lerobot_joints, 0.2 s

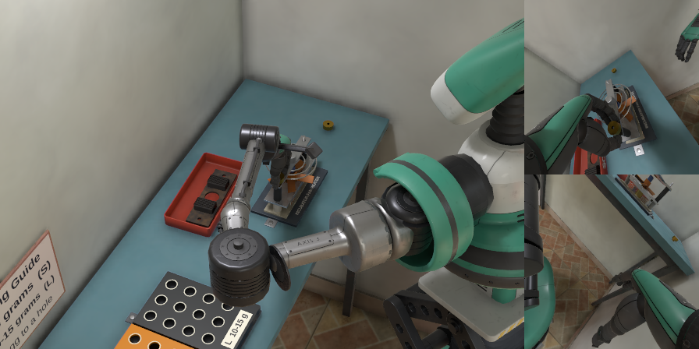R joints -41 43 3 136 43 -45 -24, 262 -200 693, 0 0 -100, 70 71 0, 96, tips 15 -12 123, 21 106 124, 4 106 125, -12 107 122, -28 104 102. L joints 105 82 -100 127 91 -49 -5, 434 207 916, 0 1 -100, -66 75 0, 26, tips 15 -26 125, 24 -67 125, 6 -67 125, -10 -41 61, -21 -40 55. Torso joints 216. Base. Camera -554 938 2123, 59 -41 -70, -57 -82 0
{"right_j1.pos": -41.0, "right_j2.pos": 43.1, "right_j3.pos": 2.8, "right_j4.pos": 135.9, "right_j5.pos": 43.0, "right_j6.pos": -44.6, "right_j7.pos": -24.0, "right_grip.pos": 100, "right_thumb_x.pos": 15.0, "right_thumb_y.pos": -12.0, "right_thumb_z.pos": 123.1, "right_index_x.pos": 21.1, "right_index_y.pos": 105.7, "right_index_z.pos": 124.2, "right_middle_x.pos": 4.0, "right_middle_y.pos": 106.3, "right_middle_z.pos": 125.3, "right_ring_x.pos": -12.5, "right_ring_y.pos": 106.7, "right_ring_z.pos": 121.6, "right_little_x.pos": -28.1, "right_little_y.pos": 104.4, "right_little_z.pos": 102.2, "left_j1.pos": 105.2, "left_j2.pos": 81.9, "left_j3.pos": -100.3, "left_j4.pos": 127.2, "left_j5.pos": 90.7, "left_j6.pos": -49.5, "left_j7.pos": -4.6, "left_grip.pos": 27, "left_thumb_x.pos": 15.1, "left_thumb_y.pos": -26.2, "left_thumb_z.pos": 124.6, "left_index_x.pos": 23.5, "left_index_y.pos": -67.2, "left_index_z.pos": 125.5, "left_middle_x.pos": 5.8, "left_middle_y.pos": -66.7, "left_middle_z.pos": 125.3, "left_ring_x.pos": -9.7, "left_ring_y.pos": -41.3, "left_ring_z.pos": 60.8, "left_little_x.pos": -21.3, "left_little_y.pos": -40.0, "left_little_z.pos": 54.9, "t1.pos": 216.3, "forward.pos": 0.0, "left.pos": 0.0, "turn_left.pos": 0.0}

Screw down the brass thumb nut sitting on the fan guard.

{"right_j1.pos": -41.0, "right_j2.pos": 43.1, "right_j3.pos": 2.9, "right_j4.pos": 136.0, "right_j5.pos": 43.0, "right_j6.pos": -44.7, "right_j7.pos": -23.9, "right_grip.pos": 100, "right_thumb_x.pos": 14.9, "right_thumb_y.pos": -12.0, "right_thumb_z.pos": 123.1, "right_index_x.pos": 21.1, "right_index_y.pos": 105.6, "right_index_z.pos": 124.2, "right_middle_x.pos": 3.9, "right_middle_y.pos": 106.3, "right_middle_z.pos": 125.3, "right_ring_x.pos": -12.6, "right_ring_y.pos": 106.7, "right_ring_z.pos": 121.6, "right_little_x.pos": -28.2, "right_little_y.pos": 104.3, "right_little_z.pos": 102.2, "left_j1.pos": 104.5, "left_j2.pos": 82.2, "left_j3.pos": -99.8, "left_j4.pos": 134.4, "left_j5.pos": 68.8, "left_j6.pos": -53.9, "left_j7.pos": 31.9, "left_grip.pos": 27, "left_thumb_x.pos": 15.0, "left_thumb_y.pos": -26.6, "left_thumb_z.pos": 124.6, "left_index_x.pos": 23.5, "left_index_y.pos": -66.7, "left_index_z.pos": 125.6, "left_middle_x.pos": 6.6, "left_middle_y.pos": -67.4, "left_middle_z.pos": 125.3, "left_ring_x.pos": -9.8, "left_ring_y.pos": -40.9, "left_ring_z.pos": 62.7, "left_little_x.pos": -21.3, "left_little_y.pos": -39.0, "left_little_z.pos": 58.9, "t1.pos": 216.1, "forward.pos": 0.0, "left.pos": -0.1, "turn_left.pos": 0.0}
